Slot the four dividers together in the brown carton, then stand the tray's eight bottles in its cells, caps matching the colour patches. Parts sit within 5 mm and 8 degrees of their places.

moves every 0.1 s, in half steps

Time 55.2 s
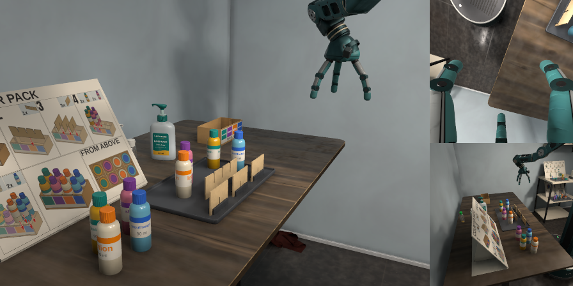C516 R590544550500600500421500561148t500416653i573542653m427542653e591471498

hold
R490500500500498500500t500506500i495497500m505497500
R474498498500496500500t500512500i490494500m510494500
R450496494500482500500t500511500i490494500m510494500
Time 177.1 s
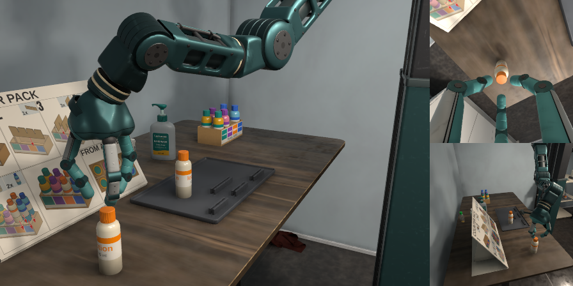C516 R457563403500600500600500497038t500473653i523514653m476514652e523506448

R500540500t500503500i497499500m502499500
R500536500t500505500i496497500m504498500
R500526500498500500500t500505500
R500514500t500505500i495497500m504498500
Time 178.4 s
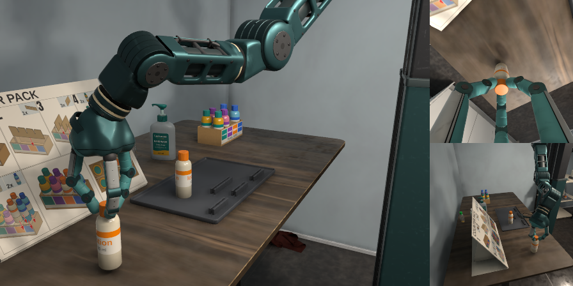C516 R458567403500600500600500497020t500482652i516509652m484509652e523507449

R504414524i488493494
R508408543500502500500t500510496i487492494m511494495
R513418563502506499500t500511495i486491493m512493494
R515430580500508498500t500512495i485491492m513492493
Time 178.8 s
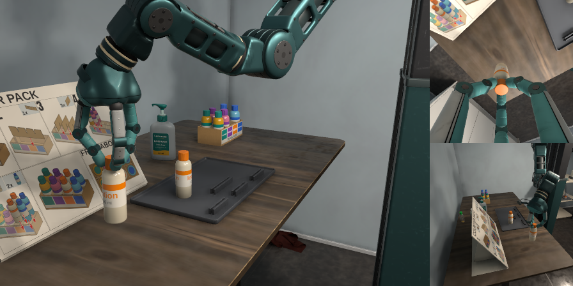C516 R459549412500600500600500495019t500482653i515509653m484509652e524511453

R519444591500510498500
R519458599500514498500
R520468604502516499500
R521476606502516499500
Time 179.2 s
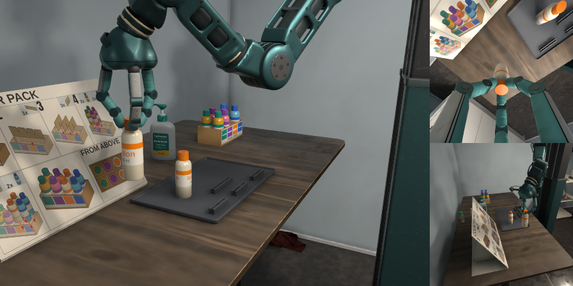C516 R464539433500600499599500485019t500482653i515509653m484509652e526518462

R521482606500516500500
R521488606500516500500
R521494608502516499500
R521496608502518499500
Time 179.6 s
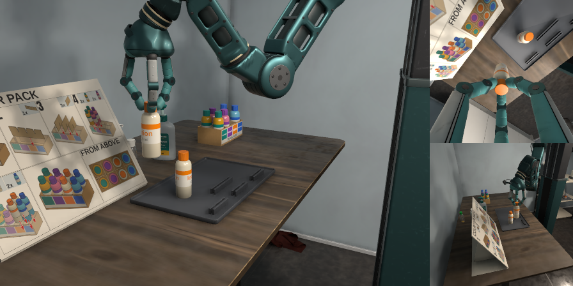C516 R468536453499600499597500475019t500482653i515509653m484509652e529524473

R521498608500518498500
R521500606500518498500
R521500608502520499500
R521500606502520500500
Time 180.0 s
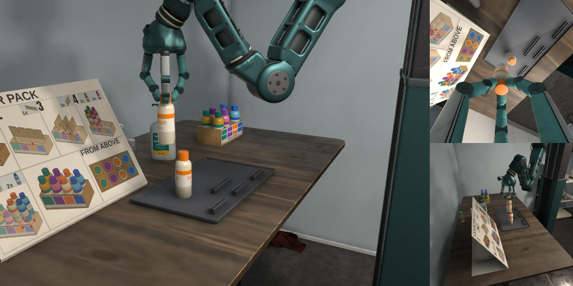C516 R474536480500600499592500460019t500482653i515509653m484509652e531528484

R521500606500520500500
R521500606500520500500
R521498606502520499500
R521500606502520499500
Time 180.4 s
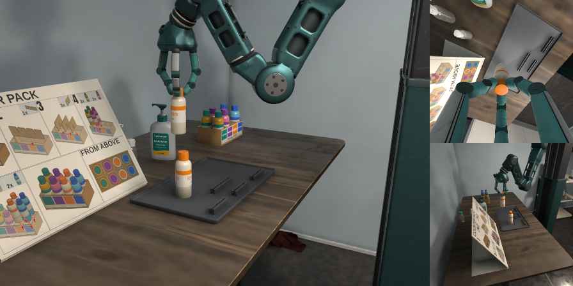C516 R478536503500600499585500447019t500482653i515509653m484509652e534530494

R521500606500522500500
R521498604500522500500
R523498607502522500500
R521500606502524500500
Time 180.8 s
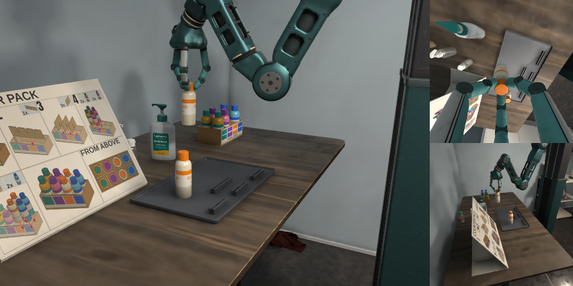C516 R484536527500600498575499433019t500482653i515509653m484509652e536530504

R521500606500524500500
R521498606500524500500
R521498606502524499500
R521498606502524500500
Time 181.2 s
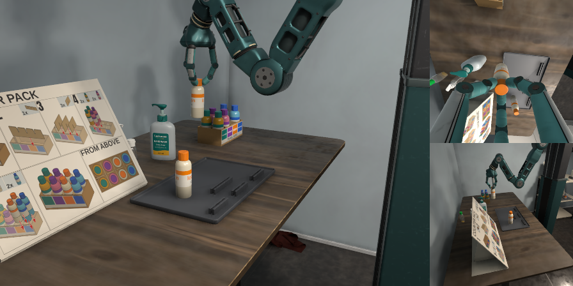C516 R488536550500600498561499421019t500482653i515509653m484509652e536528515

R521500606502526500500
R521500606502526500500i486490492
R521498604502526500500
R521498604500528500500i486490492
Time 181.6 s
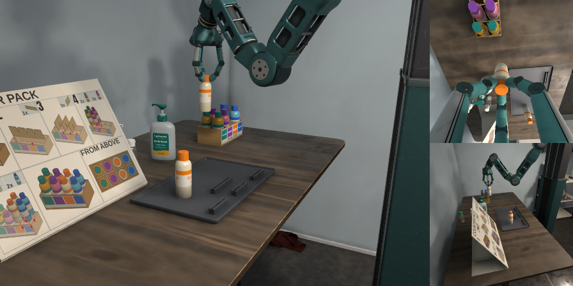C516 R493536573499600498544499410019t500482653i515509653m484509652e536524526

R521498606500528500500i486490492
R521500606502528500500i486490492
R521500606502528500500i486490492
R521500604502528500500i486490492
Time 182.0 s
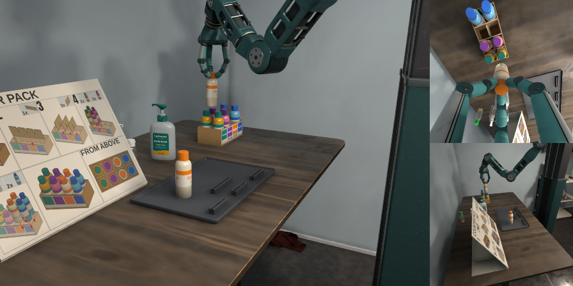C516 R498536597499600498524498403019t500482653i515509653m484509652e536517539

R521500604502526500500i486490492
R521502600502520500500i486490492
R519506591502514500500i486490492
R512510569i486490492
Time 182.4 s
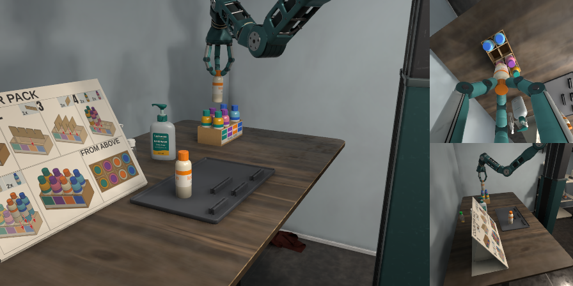C516 R503537619498600498508498400019t500482653i515509653m484509652e537507551

R506512543i486490492
R501508519i486490492
R499502504i486490492
Ri486490492
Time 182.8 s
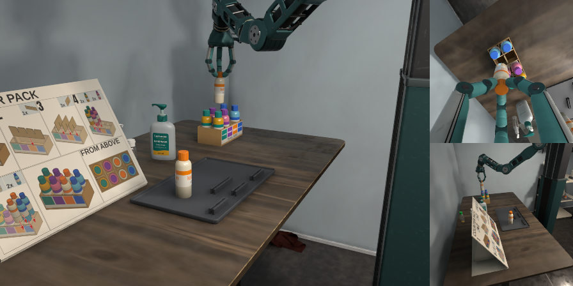C516 R504539625498600498508499400019t500482653i515509653m484509652e537504554

R498498500502502500500i486490492
Ri486490493
Ri486490493
R500502498500500498500i486490492
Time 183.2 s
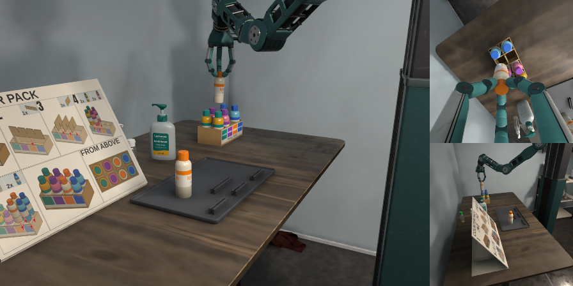C516 R504539625498600499507499400019t500482653i515509653m484509652e537504554

R499516498501498496500i486490492
R497534497503498497500i486490492
R497550497503500497500i486490492
R499556498i486490492
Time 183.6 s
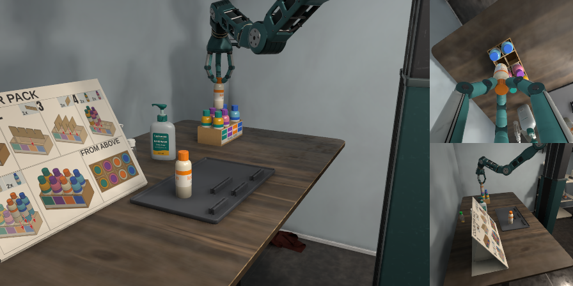C516 R504545624501600501508501400019t500482653i515509653m484509652e537506552

R500554500i486490492
R500546500i486490492
R500536500i486490492
R500532500i486490492
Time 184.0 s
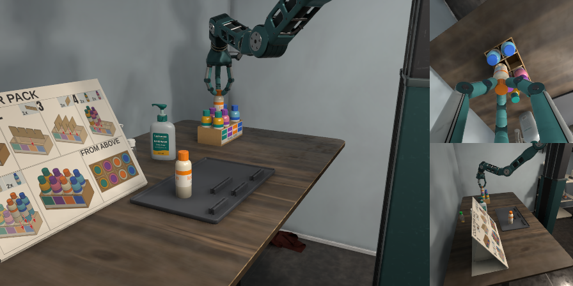C516 R504556624501600501507500400019t500482653i515509653m484509652e538508550

R500542500i486490492
R500554498i486490492
R500554498i486490492
R500542500500500500500t500509496i490492494m510494495
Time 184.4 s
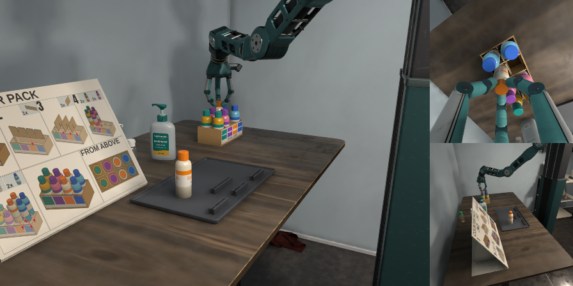C516 R504567624501600500507500400019t500482653i515509653m484509652e538509550

R500524500t500503499i496497499m503498499
Rt500499500i501500500m499500500
R500500500t500499500m499501500
Rt500498500i501501500m498501500
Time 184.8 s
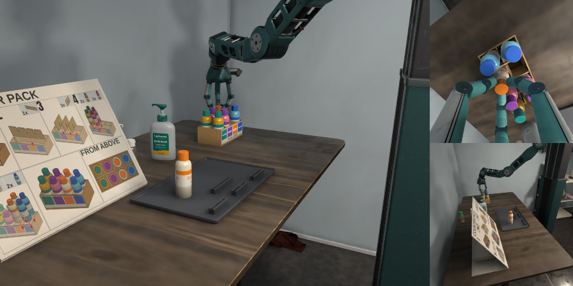C516 R504570624501600500507500400023t500480653i517510653m483510653e538509550

Rt500498500i502501500
Rt500495499i506503499m495503499
Ri505503499m496502500
Ri503502499
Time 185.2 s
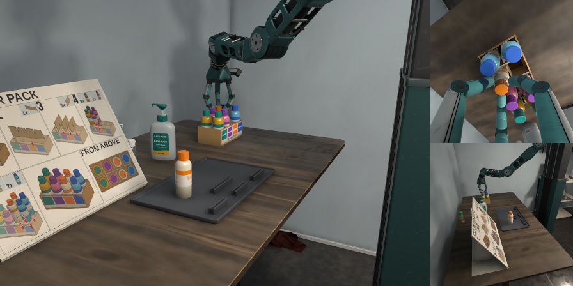C516 R504570624501600500507500400031t500476652i521512653m479512652e538509550

Rt500499500
R500492500
R500478500
R500470492t500497500i502501500m498501500
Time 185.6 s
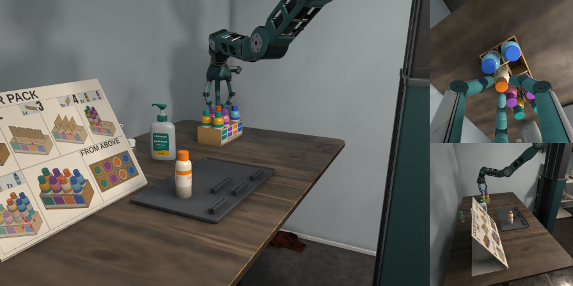C516 R504567624501600501507501400033t500475652i522512652m478513652e538509550

R496468474
R492472451500496500500t500498500
R488478423500492500500
R487484404500486500500
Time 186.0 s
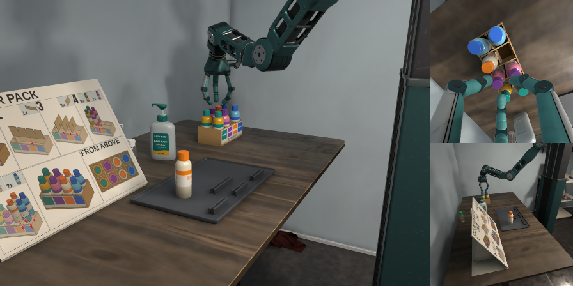C516 R502561611501600501512501401038t500473652i523513652m477513652e539516542

R486490398498482500500
R487494396498480500500
R486496398498478500500
R484496397498478500500
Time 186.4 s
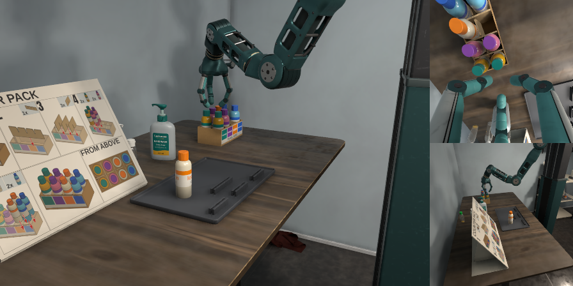C516 R498560589500600501527501404038t500473652i523513652m477514652e543527527

R484498397498480500500
R485500395498480500500
R485500395498478500500
R486500398498478500500
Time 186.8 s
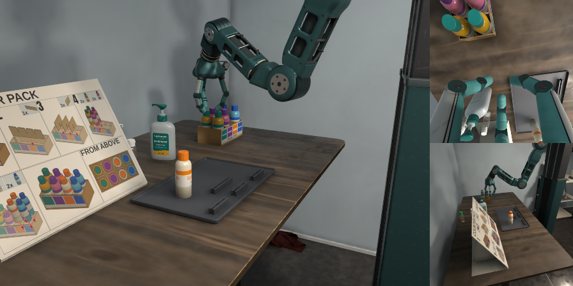C516 R495559566500600501542501409038t500473652i523513652m477514652e547532514

R486500398498480500500
R484500397498480500500
R484500397498480500500
R484500397498478500500
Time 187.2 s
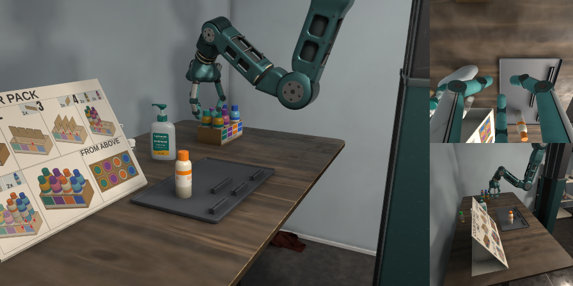C516 R492559546501600501554501416038t500473652i523513652m477514652e552535504

R484500397498478500500
R485500395498480500500
R486502398498480501500
R486502398498478501500
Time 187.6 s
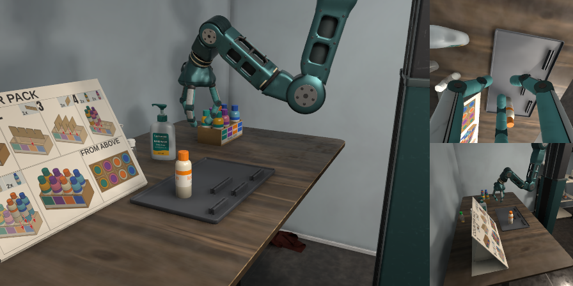C516 R488559520500600501568501427038t500473652i523513652m477514652e555536498

R486500398498480500500
R484500397498480500500
R484500397498478500500
R484500399498480500500
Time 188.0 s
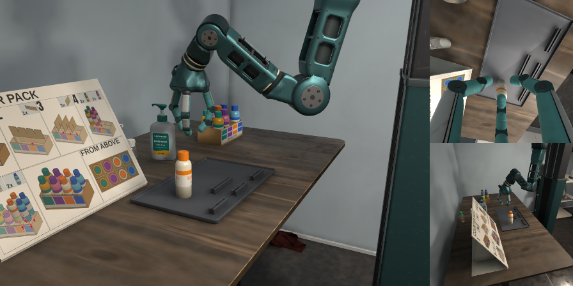C516 R485559500500600501578500438038t500473652i523513652m477514652e555536493

R485500403498486500500
R490500417498490500500
R492500440
R495500464
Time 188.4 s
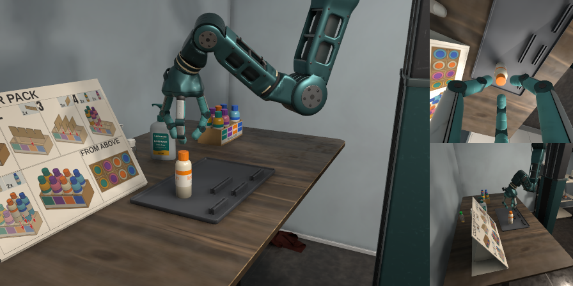C516 R482559482501600501583500444038t500473652i523513652m477514652e551535489

hold
hold
hold
R500500500500498500500
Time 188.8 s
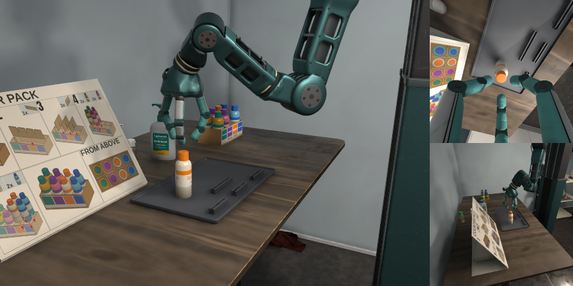C516 R482559481501600500583500444038t500473652i523513652m477514652e550535488

R500500500
hold
R500504500
R500514500
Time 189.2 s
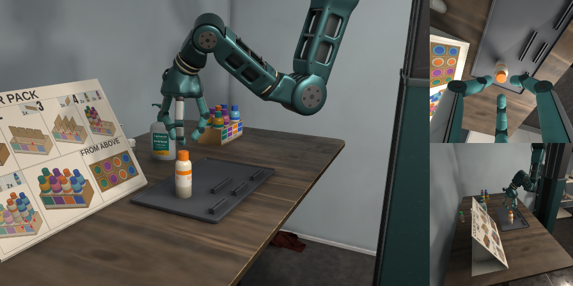C516 R482560480501600500583500445038t500473652i523513652m477514652e551535488

R500526500
R500536500
R500540500t500505500i496498500m504497500
R502532500
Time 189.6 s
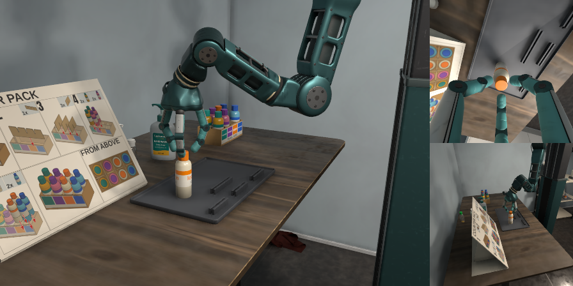C516 R482568481501600500583499445034t500475652i522513652m478513653e554536489

R502522500t500505500i496498500m504497500
R500510500500500502500t500505500i496498500m505497500
Rt500505500i496498500
R500500500t500505500i496498500m505497500
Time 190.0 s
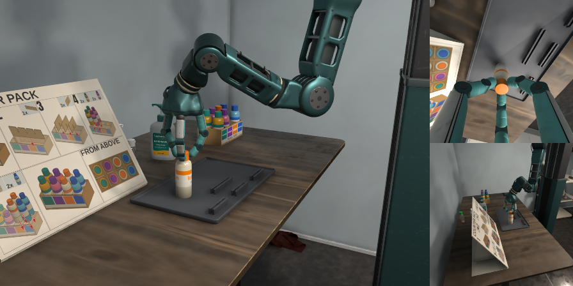C516 R482570481500600500583500445024t500480652i518510652m483510653e555536489

Rt500505500i496498500m505497500
Rt500502499i498499499m503498499
Rt500505497i493496496m508496496
R500494500t500509495i488493493m512493492
R500476500t500511495i486492493m514492492
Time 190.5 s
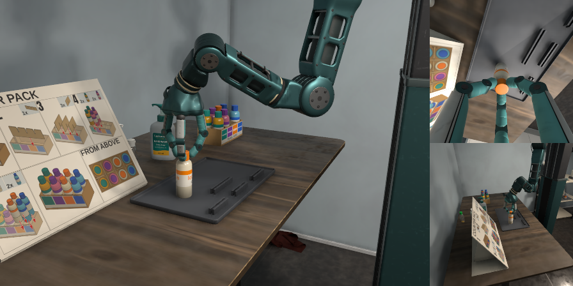C516 R482570481500600500583500445020t500482652i516510652m484509653e555536489

R499448506
R498422516500502500500
R494408532500504500500
R493412552500510498500
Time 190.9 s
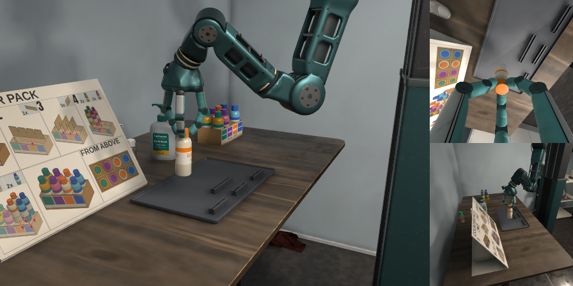C516 R482554484499600500582501443019t500483652i516509652m485509652e548535488

R492424572500516498500
R492438589500520500500
R494452599500522500500
R497466604500522498500
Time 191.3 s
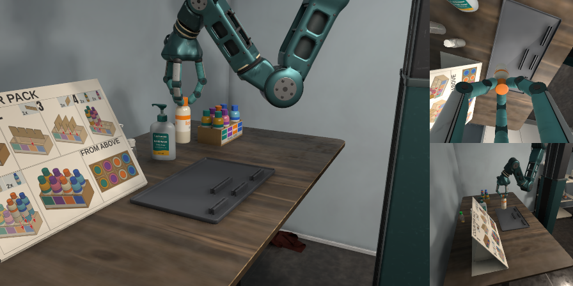C516 R480540503500600499573500432019t500483652i516509652m485509652e538531493

R501476605500522498500
R502482608502522500500
R506488609502522500500
R510492608500522500500
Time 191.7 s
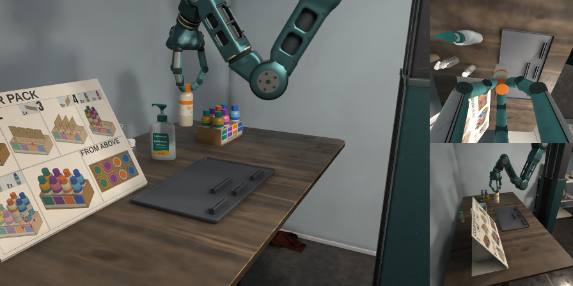C516 R481536523500600499563500422019t500483652i516509652m485509652e533529503

R512494610502522500500
R514498609502520500500
R519500608502520500500
R522500609500520500500
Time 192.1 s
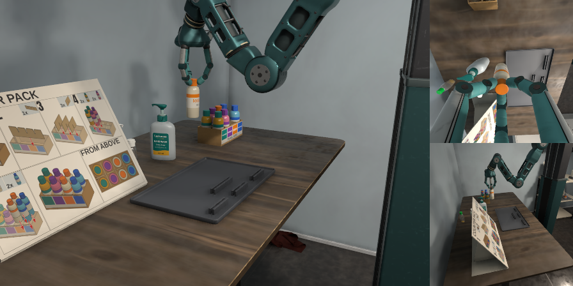C516 R485536550500600499548499412019t500483652i516509652m485509652e533526515

R525498607500520500500
R529498606502520500500
R532498605502520500500
R536498604502520500500
